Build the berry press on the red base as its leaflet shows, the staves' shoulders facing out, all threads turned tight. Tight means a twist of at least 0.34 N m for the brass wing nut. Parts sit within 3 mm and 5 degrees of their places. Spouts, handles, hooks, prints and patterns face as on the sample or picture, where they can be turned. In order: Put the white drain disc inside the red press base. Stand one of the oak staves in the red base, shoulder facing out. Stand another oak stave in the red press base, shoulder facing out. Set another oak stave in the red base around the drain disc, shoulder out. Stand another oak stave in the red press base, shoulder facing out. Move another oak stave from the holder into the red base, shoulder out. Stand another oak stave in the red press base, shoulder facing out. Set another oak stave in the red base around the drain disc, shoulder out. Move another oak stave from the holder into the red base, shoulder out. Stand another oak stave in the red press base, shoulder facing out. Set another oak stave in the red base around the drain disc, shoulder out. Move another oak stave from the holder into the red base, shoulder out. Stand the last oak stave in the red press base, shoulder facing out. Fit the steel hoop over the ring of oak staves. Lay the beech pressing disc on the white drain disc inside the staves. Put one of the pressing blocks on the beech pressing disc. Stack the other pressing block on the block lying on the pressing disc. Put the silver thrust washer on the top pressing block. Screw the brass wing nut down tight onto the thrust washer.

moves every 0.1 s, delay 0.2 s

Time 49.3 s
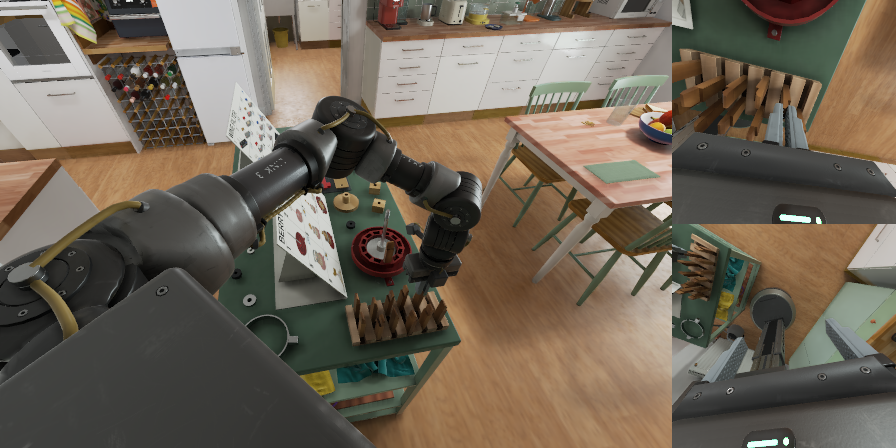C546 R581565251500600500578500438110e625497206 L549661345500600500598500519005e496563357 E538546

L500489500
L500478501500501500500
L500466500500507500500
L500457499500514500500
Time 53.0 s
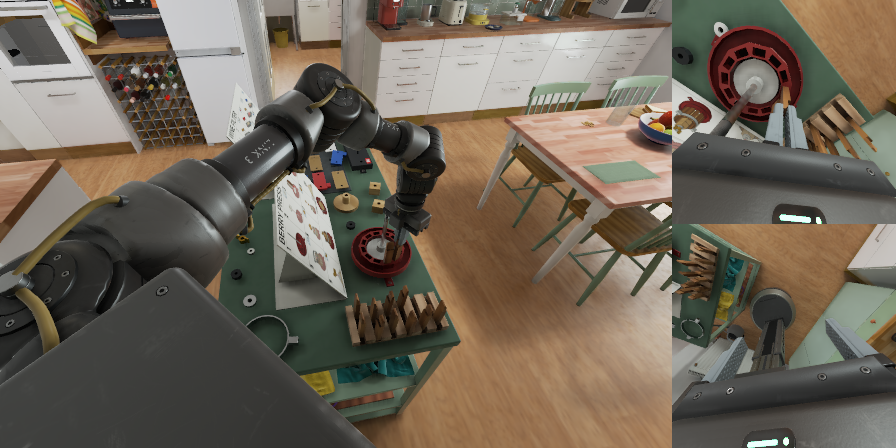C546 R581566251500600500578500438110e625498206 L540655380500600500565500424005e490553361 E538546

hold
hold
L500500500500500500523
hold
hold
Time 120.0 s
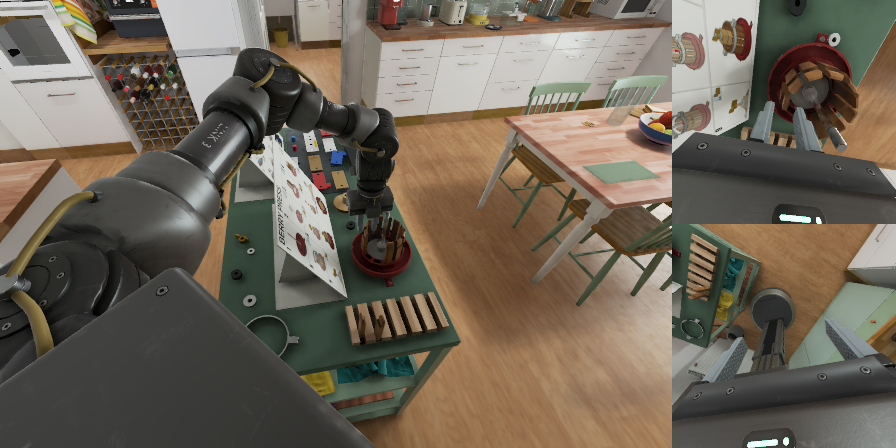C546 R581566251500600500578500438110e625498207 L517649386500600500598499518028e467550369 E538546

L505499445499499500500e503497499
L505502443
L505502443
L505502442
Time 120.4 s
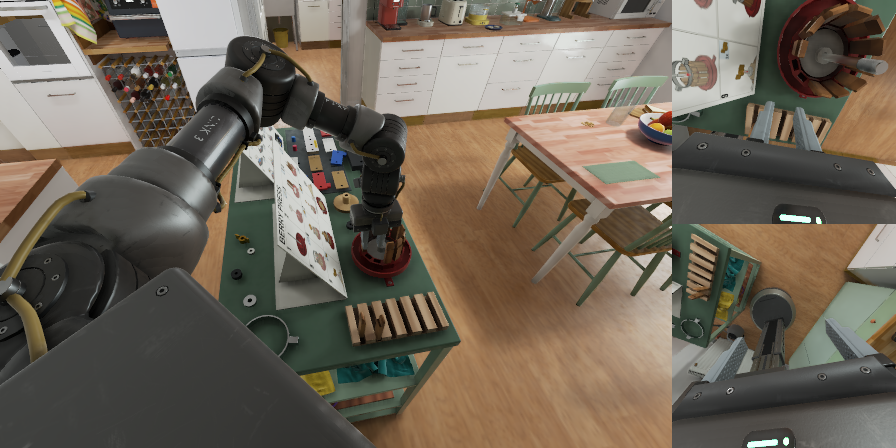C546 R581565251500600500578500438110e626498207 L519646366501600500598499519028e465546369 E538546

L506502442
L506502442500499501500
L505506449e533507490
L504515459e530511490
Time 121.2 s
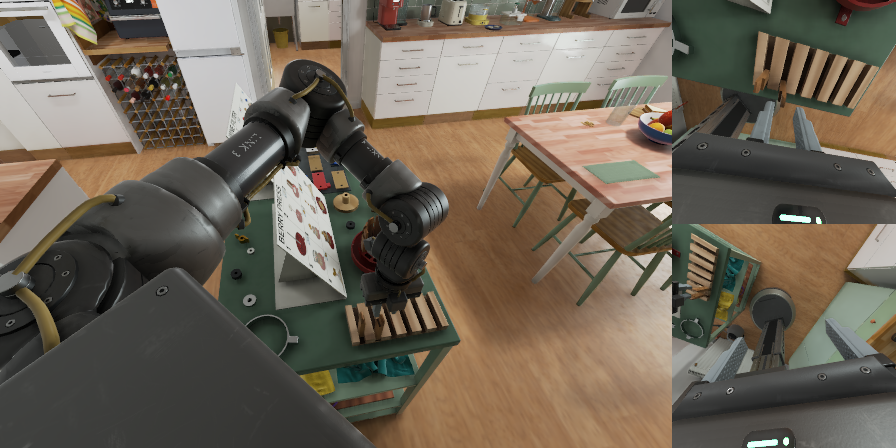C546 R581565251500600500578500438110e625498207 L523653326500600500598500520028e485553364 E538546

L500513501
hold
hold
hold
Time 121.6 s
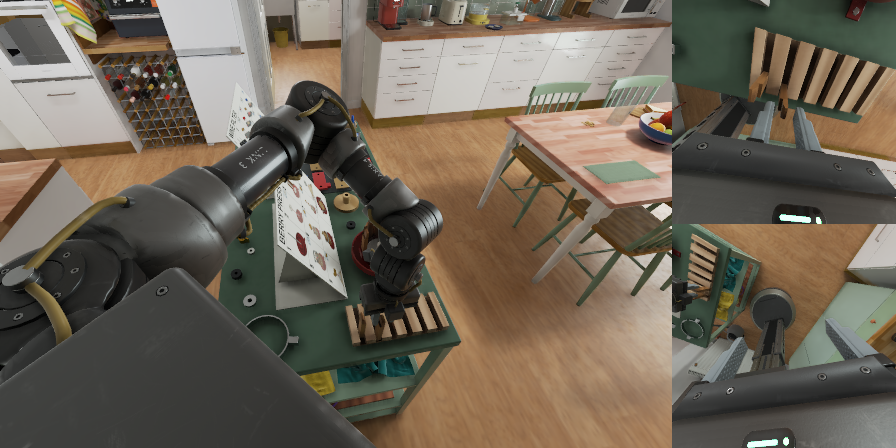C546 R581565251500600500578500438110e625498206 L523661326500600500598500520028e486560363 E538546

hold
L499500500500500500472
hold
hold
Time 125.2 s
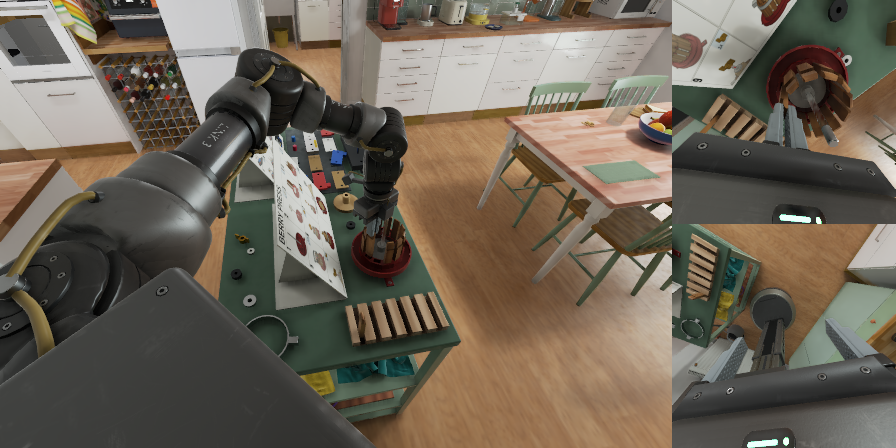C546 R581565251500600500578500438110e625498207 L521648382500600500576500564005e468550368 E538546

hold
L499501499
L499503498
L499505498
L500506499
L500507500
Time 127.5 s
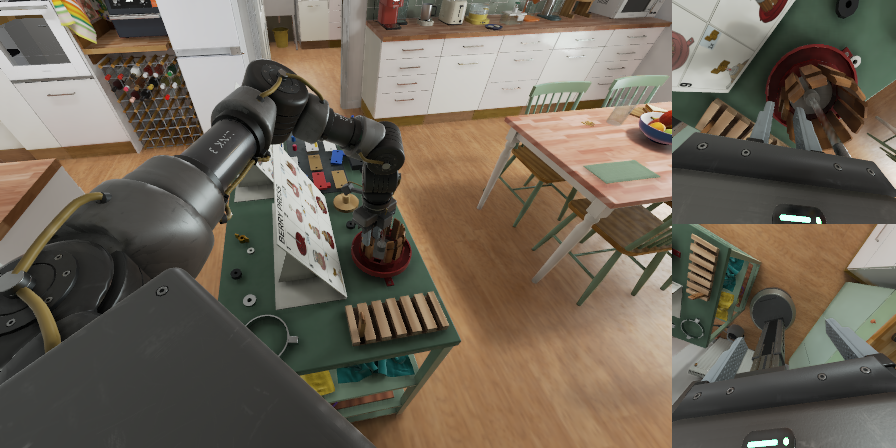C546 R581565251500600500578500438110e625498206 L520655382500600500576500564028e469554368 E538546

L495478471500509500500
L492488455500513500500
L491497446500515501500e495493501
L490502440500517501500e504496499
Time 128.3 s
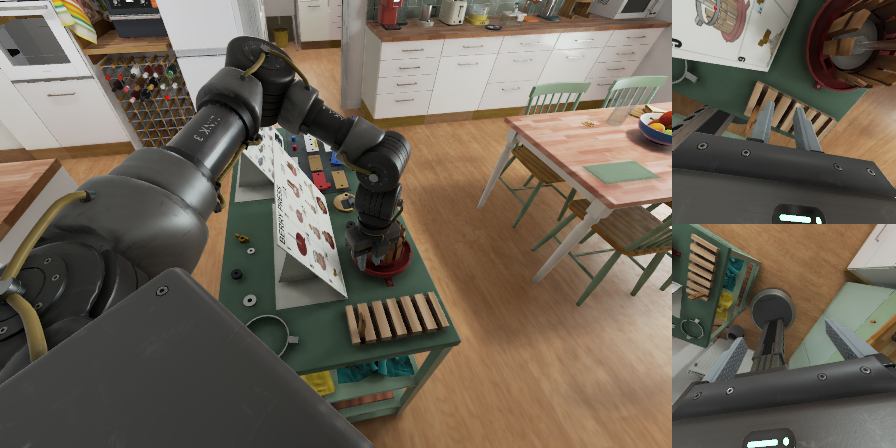C546 R581565251500600500578500438110e625498207 L515646351500600501592500539028e466546369 E538546

L493517458499512500500
L496524476499507501500
L498527492
L500524500
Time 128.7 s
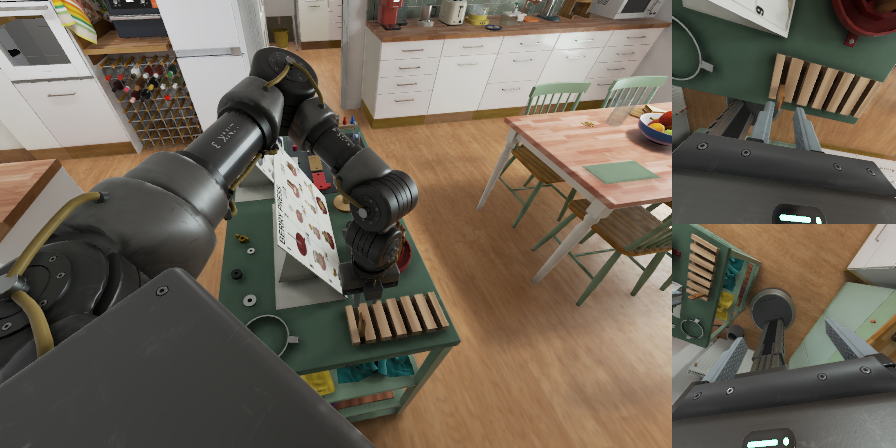C546 R581565251500600500578500438110e625498207 L512651330500600501598499517028e475551367 E538546

L499518501
L500510501
hold
hold
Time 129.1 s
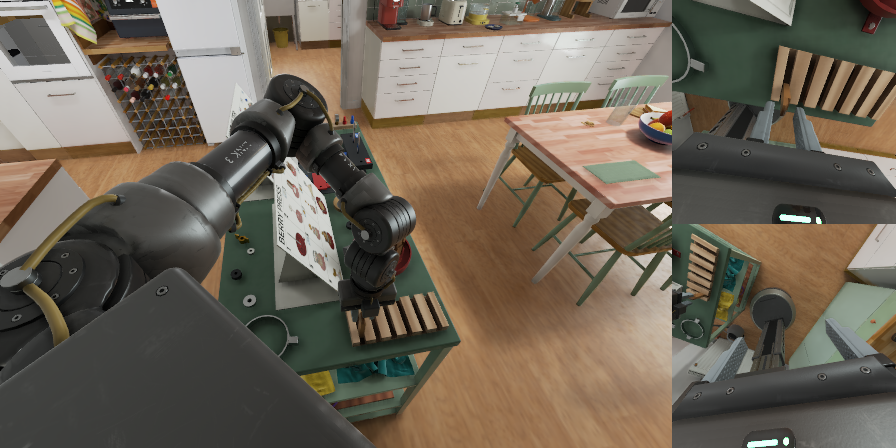C546 R581566251500600500578500438110e625498206 L511660327500600500599500515028e477559366 E538546

hold
L500500500500500500472
hold
hold
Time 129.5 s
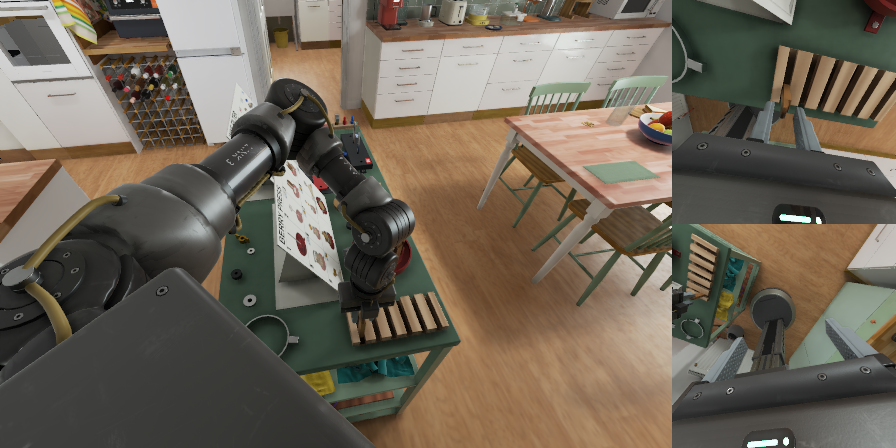C546 R581566251500600500578500438110e625498207 L511661328500600500599500515028e477560366 E538546

hold
hold
hold
L500498500
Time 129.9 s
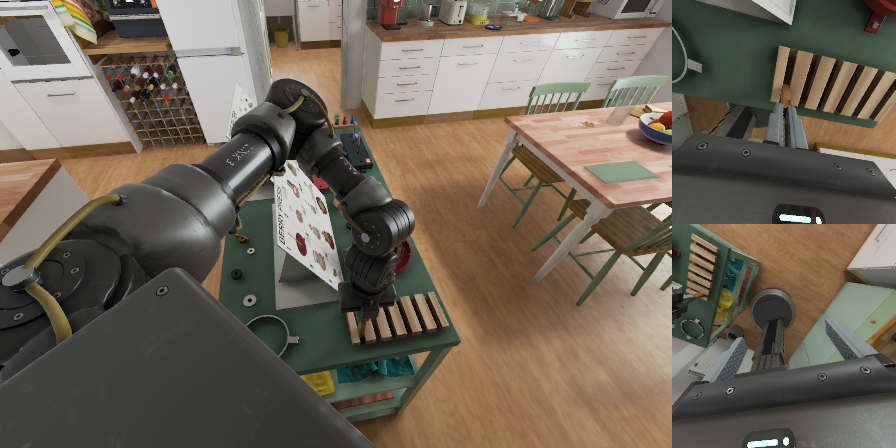C546 R581565251500600500578500438110e625498207 L512661328500600500599500515005e477560366 E538546

L500488500
L499477500500501500500
L499466500500511500500e497469501
L500458500500522500500e498460499
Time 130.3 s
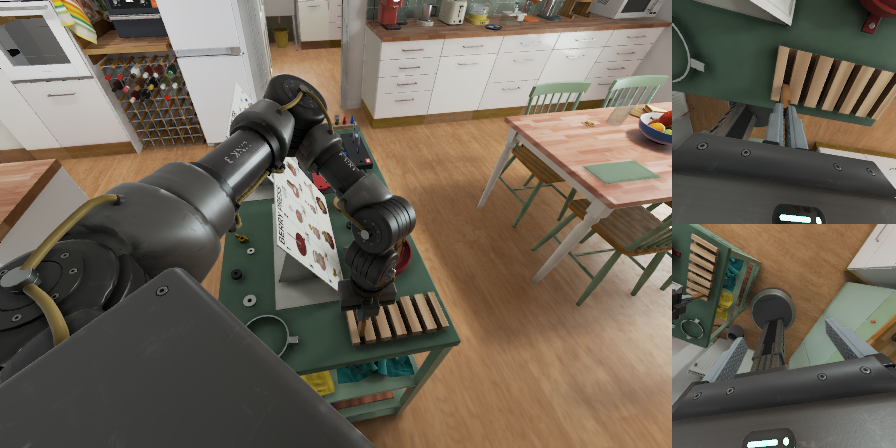C546 R581566251500600500578500438110e625498207 L512658328500600500599500515005e477559366 E538546

L500452499500531500500
L500451500500535500500
L501456506500537500500
L504462513500538500500
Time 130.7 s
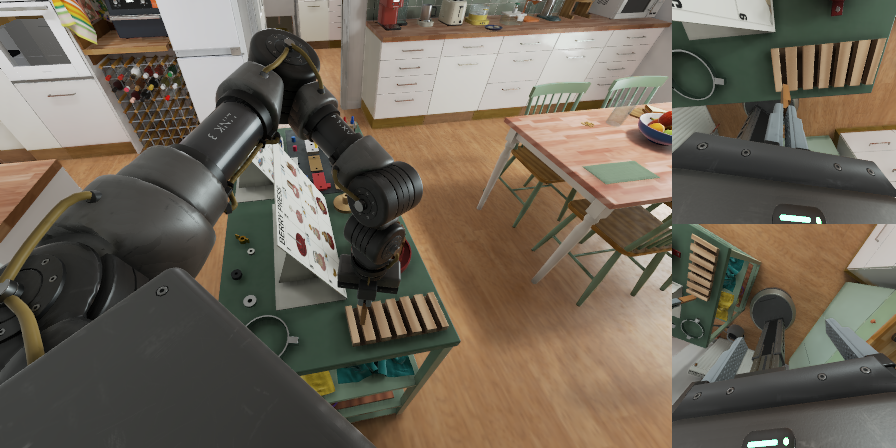C546 R581566251500600500578500438110e625498207 L511643328500600500599500487005e475544366 E538546

L507475525500537501500
L510486537500537501500e485490500
L513493545500538500500e486494501
L514497548500538499500e490497501
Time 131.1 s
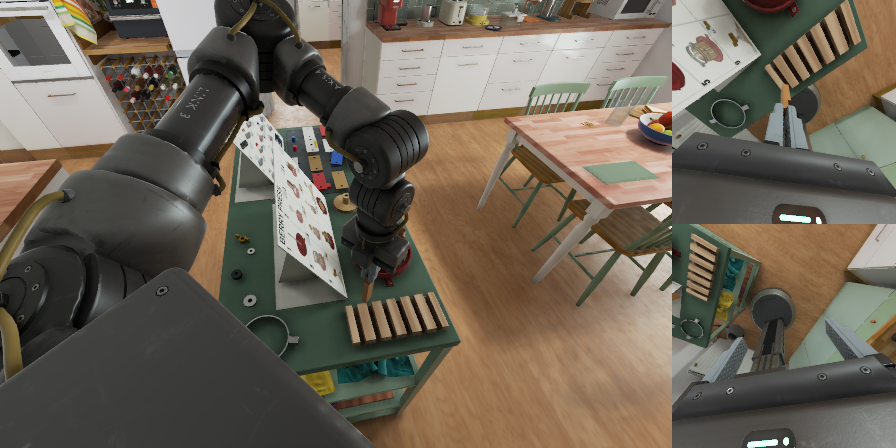C546 R581566251500600500578500438110e626498207 L514626335500600500573500432005e469531366 E538546

L515498549500538499500
L514498549501538500500
L514497549501539500500
L514499548501538500500
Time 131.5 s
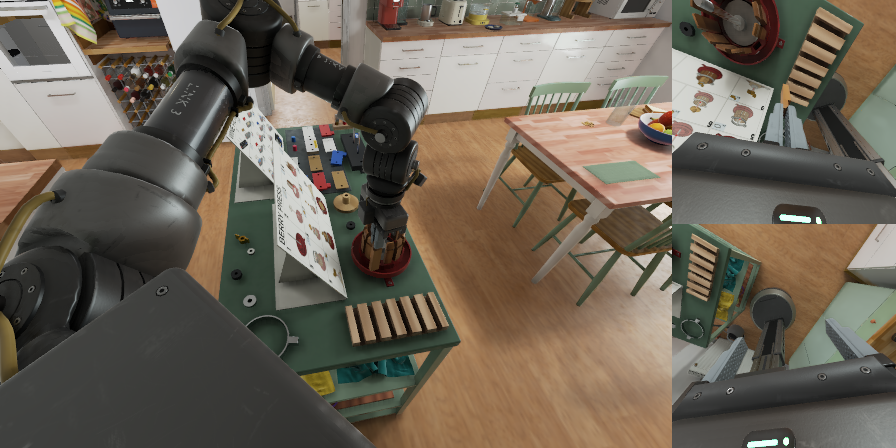C546 R581566251500600500578500438110e625498207 L519625355500600499527499404005e464530366 E538546

L513507543501534500500
L511517535501528500500
L506530520500516500500e510523503
L502539507500506499500e507531505
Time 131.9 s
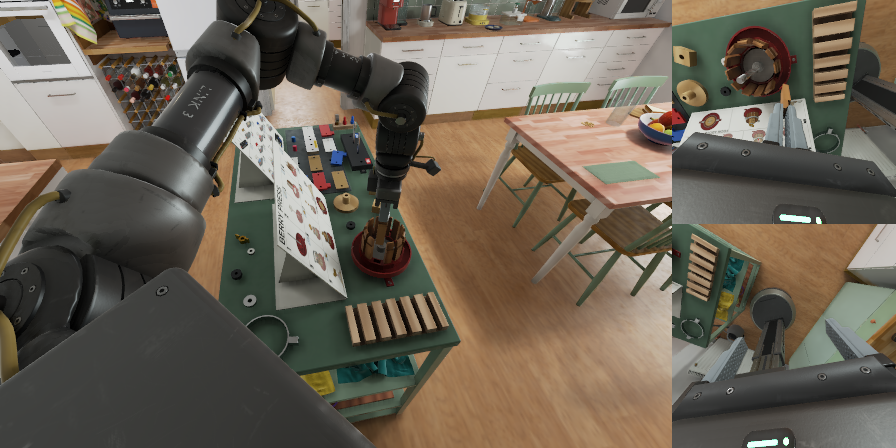C546 R581566251500600500578500438110e625498207 L525626375500600500476500403005e469530365 E538546

L500541500e503530505
L500537499
L500528499501500500500
L500518499
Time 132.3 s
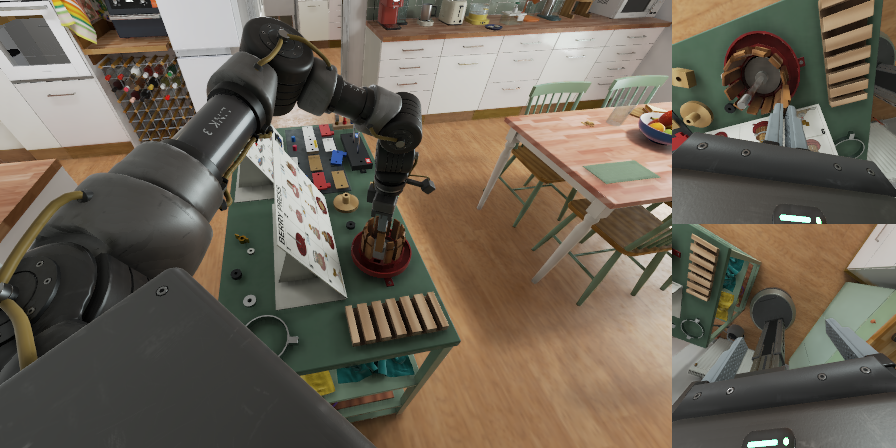C546 R581565251500600500578500438110e625498207 L526639378500600500467500406005e472540366 E538546

L500508500
hold
L500500500
hold
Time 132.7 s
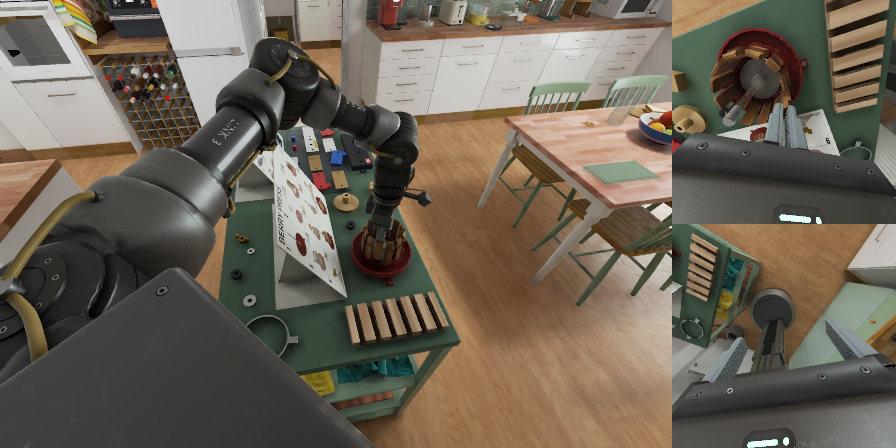C546 R581566251500600500578500438110e625498207 L526648378500600501467501406005e474547367 E538546

hold
hold
L500501498
L499503498
L499505498
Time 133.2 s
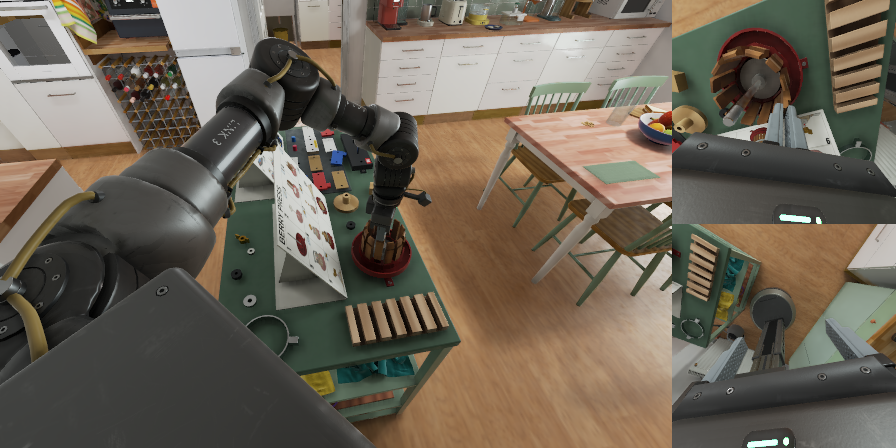C546 R581566251500600500578500438110e625498207 L526648378500600501467501406005e474547367 E538546

L499506500
L500508500
L500509500
L500510500
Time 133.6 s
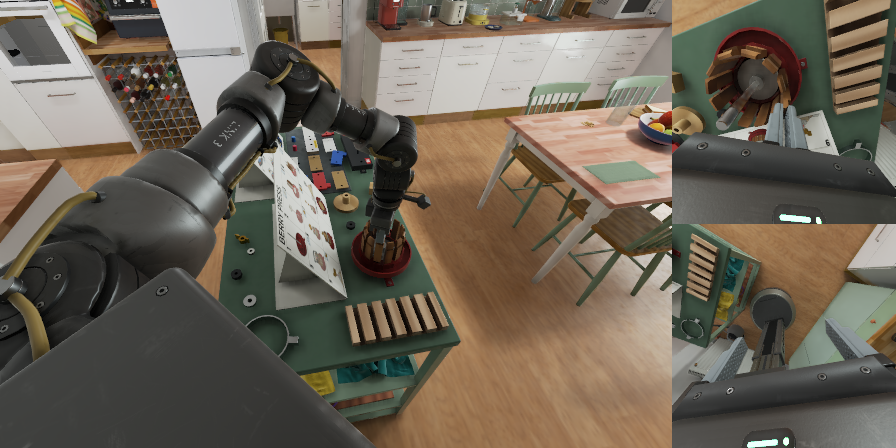C546 R581566251500600500578500438110e625498207 L526650378501600500467501406005e474548367 E538546

L500510500
L500508499
L500505499
L500502500
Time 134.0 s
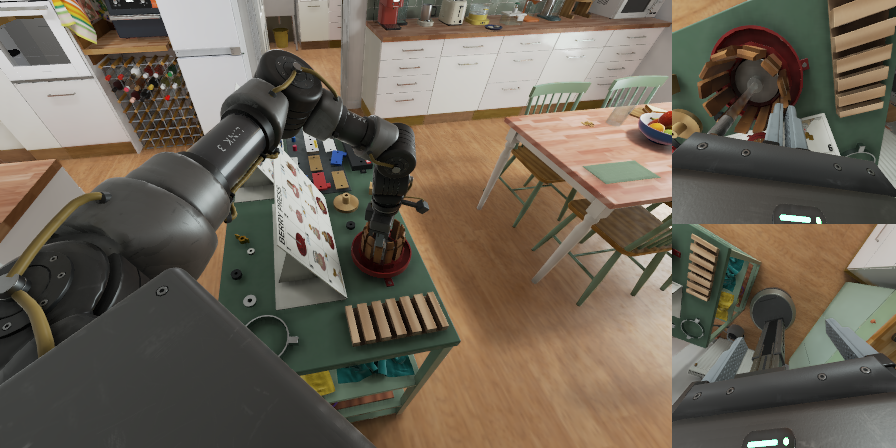C546 R581566251500600500578500438110e625498207 L526654378500600500467501406005e475551367 E538546

hold
hold
L500500500500500500533
hold
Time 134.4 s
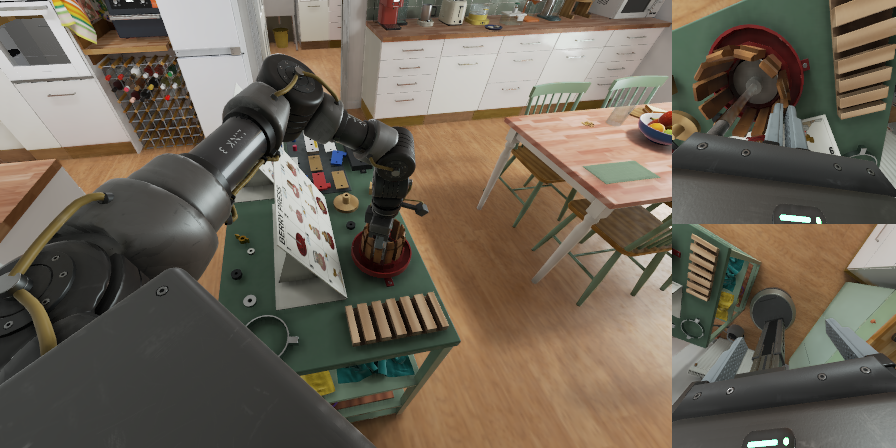C546 R581566251500600500578500438110e625498207 L526656378500600500467501406005e475552367 E538546

hold
hold
hold
hold
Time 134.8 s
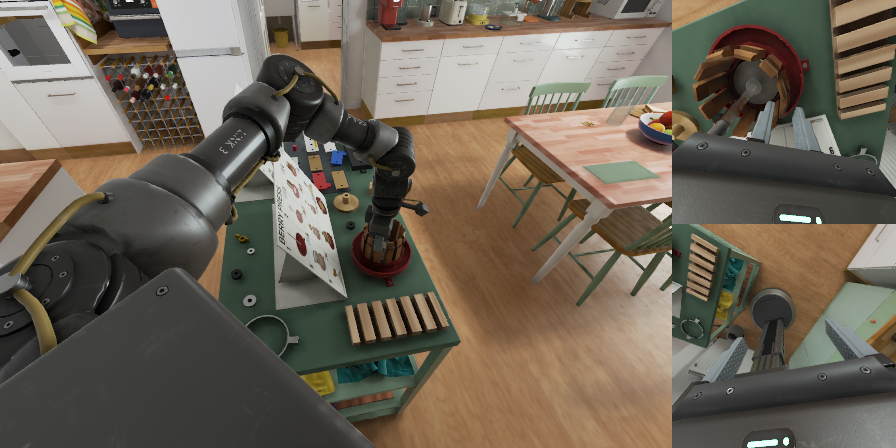C546 R581566251500600500578500438110e625498207 L526656378500600500467501406034e475552367 E538546

L500498499
L500489499
L499480500500499500500
L497477498500491501500
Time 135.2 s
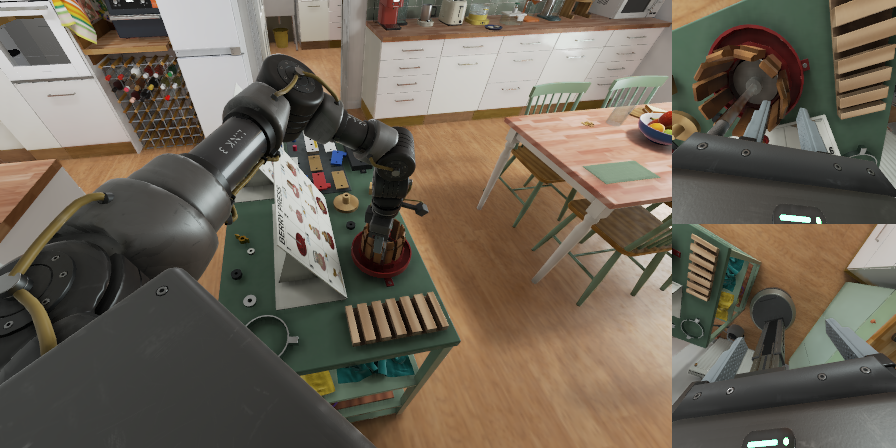C546 R581566251500600500578500438110e625498207 L526656378500600500467500406038e475552367 E538546

L495480495500482502500
L493488493500476502500
L493495492500473503500
L492500492501472503500
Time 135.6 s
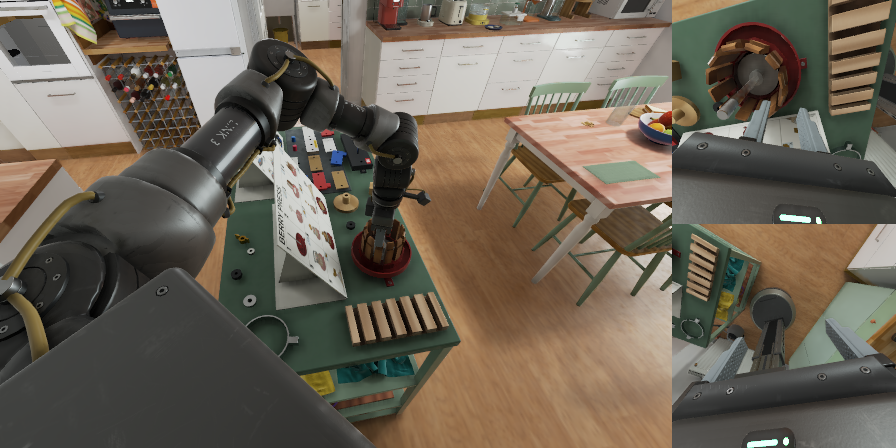C546 R581566251500600500578500438110e625498207 L525647377499600500479500402038e473547367 E538546

L493502492501472503500
L492503492502472503500
L492503492502473503500
L492503492502472503500e500504500
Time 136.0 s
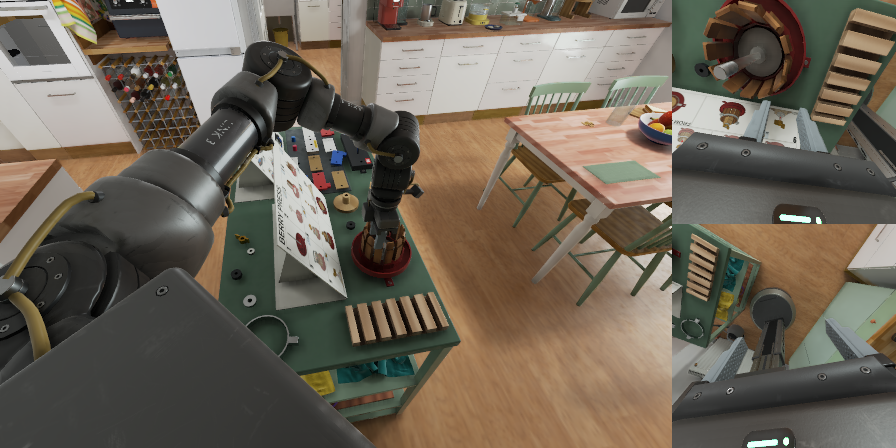C546 R581566251500600500578500438110e625498207 L522646373495600500520501402038e471548367 E538546

L493503492502472503500e501503500
L493503492503472503500
L493503492503472503500e502500500
L492504491503472503500e502497500
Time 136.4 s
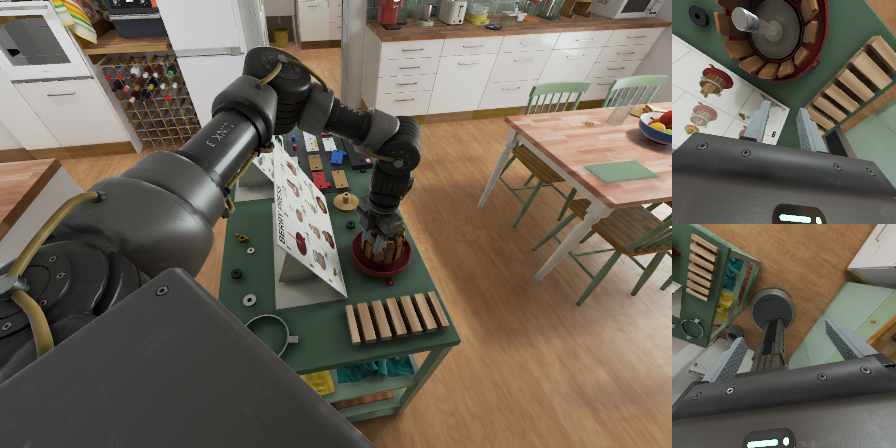C546 R581565251500600500578500438110e625498207 L519647370491600501557506418038e471550368 E538546

L492503491504472502500e500499500
L491503490504472503500e501500500
L491503491504472503500e503498499
L491504490504472503500e503499499
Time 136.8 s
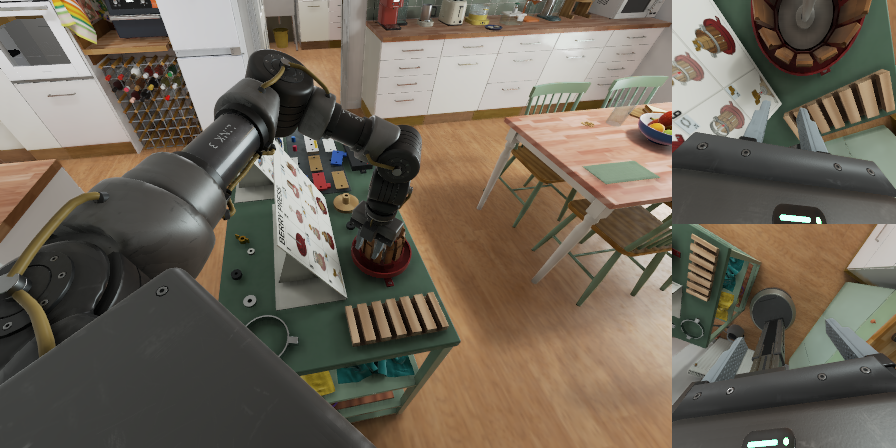C546 R581566251500600500578500438110e625498207 L515649366487599501585512448038e472550368 E538546

L490504489505472503500
L489503488505472503500e500503500
L488504488505473502500e501498499
Re499497498 L488505487506473502500e502499500
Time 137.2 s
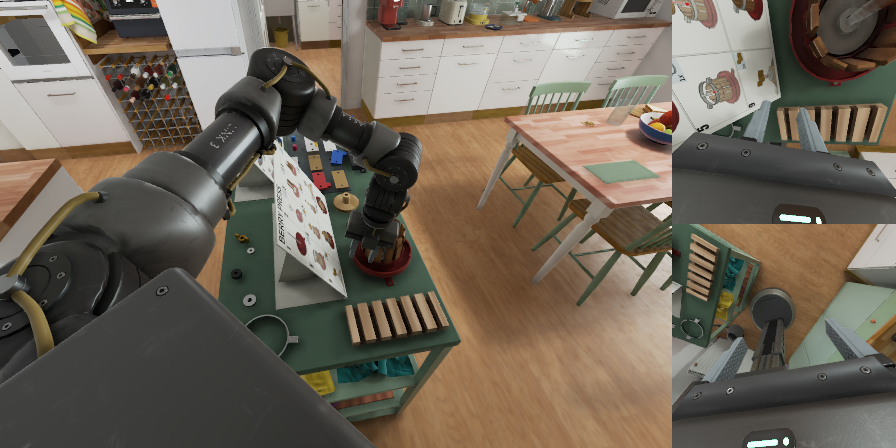C546 R581565251500600500578500438110e625498207 L511650362482598501598518487038e473550367 E538546

L487505485506472503500e501503500
L486504484506472503500
L484506483506473503500e500503500
L483506482507473503500e502499500
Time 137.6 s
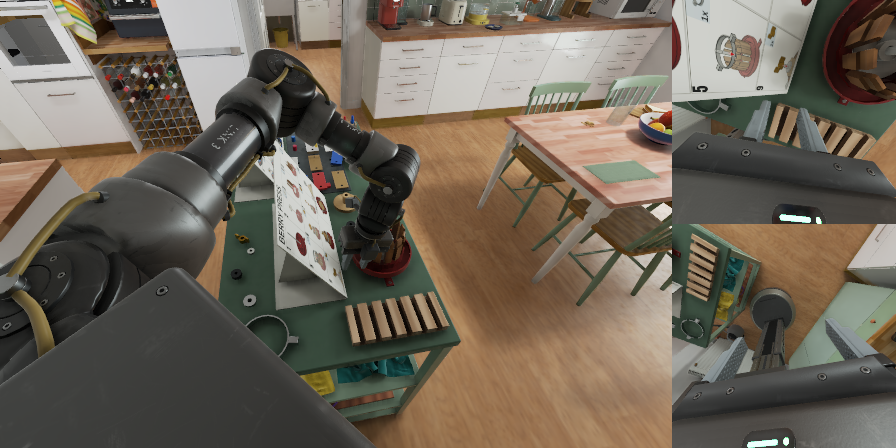C546 R581566251500600500578500438110e625497206 L506652357478598501594521528038e473551367 E538546

L482506479507473503500e501504500
L480507476507473502500e497509501
Re501500501 L476508473508472502500e497512501
L473509470508472503500
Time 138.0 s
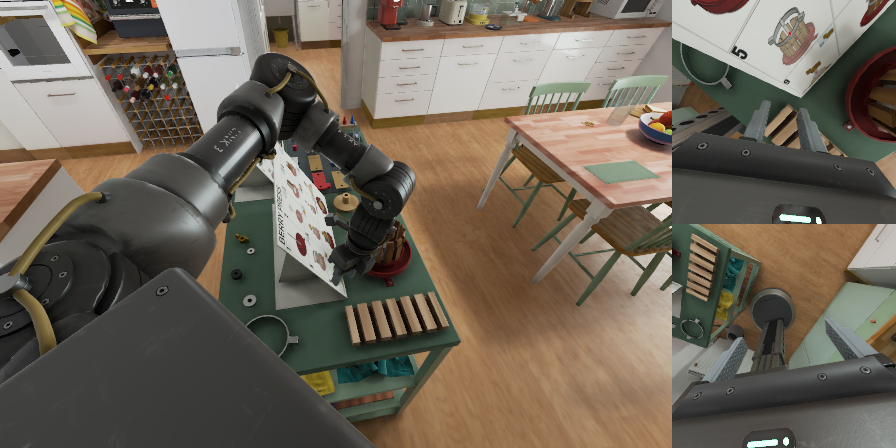C546 R581566251500600500578500438110e625497206 L499655349474597501574519564038e473552367 E538546

L471510468508473503500
L471509467508474503500
L471510468508474503500
L473516471508476503500
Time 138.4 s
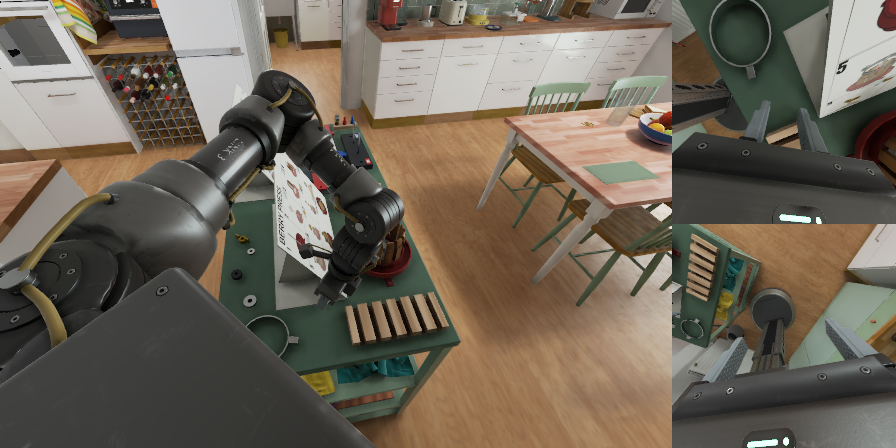C546 R581566251500600500578500438110e625498206 L488659336470595501542512590038e472559368 E538546

L475523475507479502500e506527495
L483524485504487501500
L490521493
L496512499500499500500
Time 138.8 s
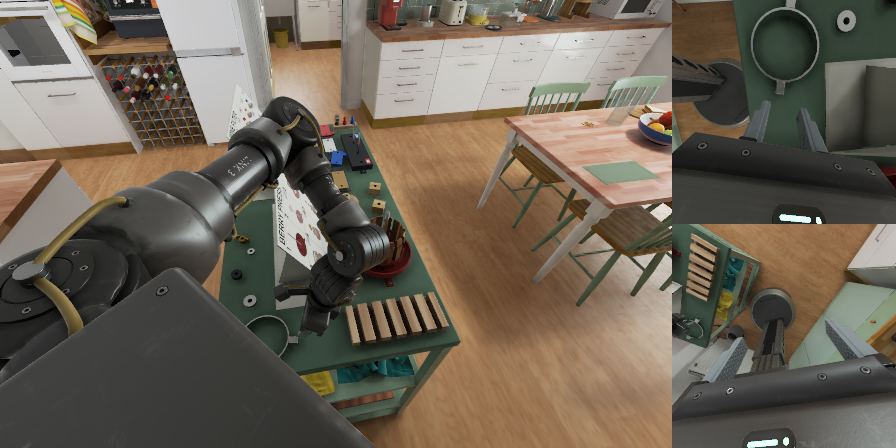C546 R581566251500600500578500438110e625498207 L477666324466594501509502600038e474569366 E538546

L498504500
hold
hold
hold
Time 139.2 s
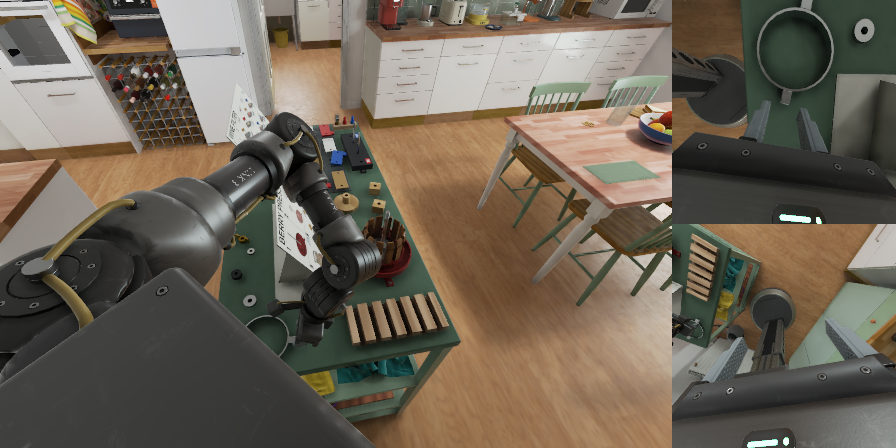C546 R581566251500600500578500438110e625498206 L474672322466594501504500600038e473574365 E538546

hold
L497509501
L494518502501500500500
L492523502
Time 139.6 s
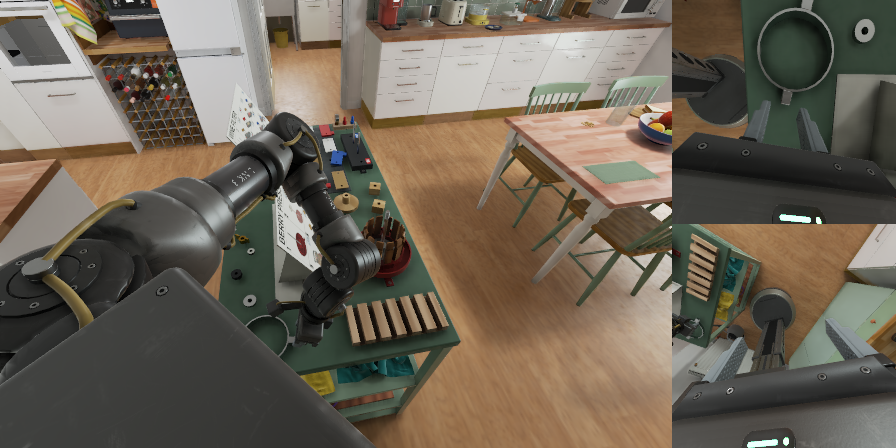C546 R581566251500600500578500438110e625498206 L474671322466594501504501600038e473574366 E538546

L492523501
L492521501
L494516501
L497508500
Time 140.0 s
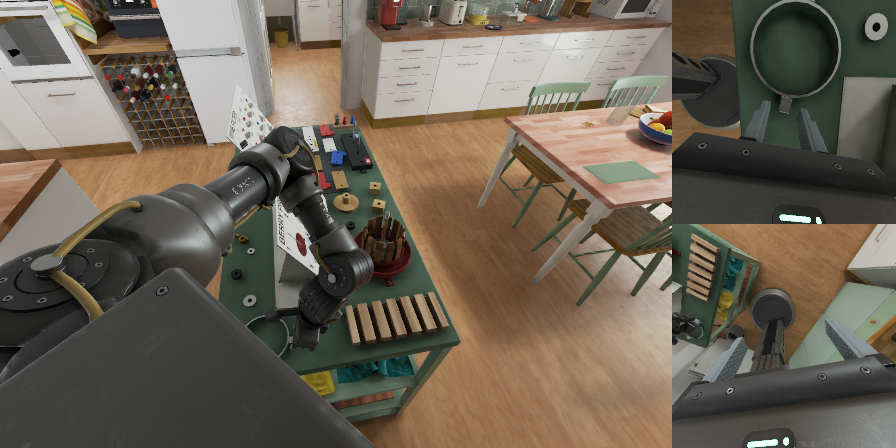C546 R581566251500600500578500438110e625498206 L471680323466594501504500600038e470581364 E538546

hold
L500500500
hold
L500500500500500500462
hold
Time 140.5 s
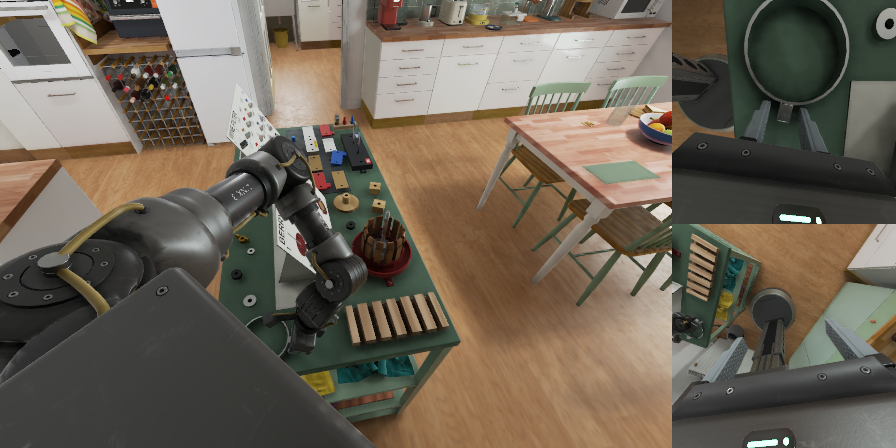C546 R581566251500600500578500438110e625498206 L469685323466594502504500600038e468584364 E538546

hold
hold
hold
hold
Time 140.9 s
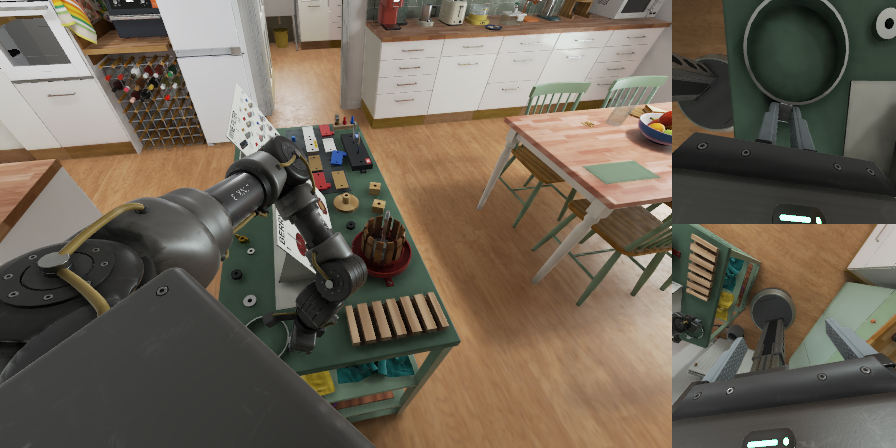C546 R581566251500600500578500438110e625498206 L470685323466594502504500600016e468584364 E538546

L500498500
L500488500
L501477499
L508467497500502501500e516476503
L517462494500506500500e526471501
